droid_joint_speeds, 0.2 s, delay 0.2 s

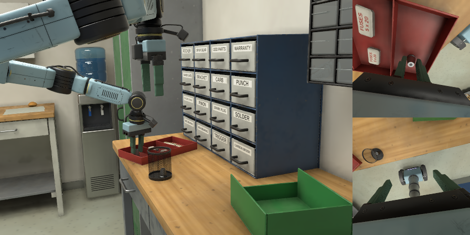R joints 106 19 -89 81 -76 98 -117, 481 -69 331, 0 0 -100, 0 -100 0, 110. L joints 74 43 -95 57 83 -75 -53, 535 424 31, -4 11 -99, -93 -37 0, 25. Torso joints 388. Camera 256 -906 420, 32 93 -19, 94 -33 -4

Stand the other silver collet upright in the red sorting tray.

[-0.02, 0.01, -0.01, 0.02, -0.02, -0.02, 0.01, 0.00, 0.28, 0.13, -0.02, 0.24, 0.05, -0.25, 0.07, 0.77, 0.014]
